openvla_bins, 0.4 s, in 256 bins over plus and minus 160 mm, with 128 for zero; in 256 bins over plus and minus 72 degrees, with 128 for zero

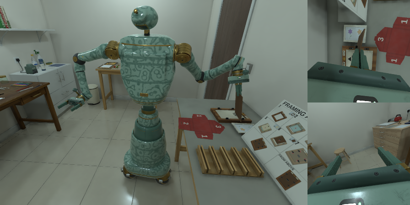R -626 40 1019, -32 48 -82, -95 -15 28, 110. L 559 -54 935, 11 99 8, -96 8 26, 2. Base. Camera 573, 2 -89 -45

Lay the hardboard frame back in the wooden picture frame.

128 128 128 128 128 128 255 155 108 179 126 136 122 0 128 128 128
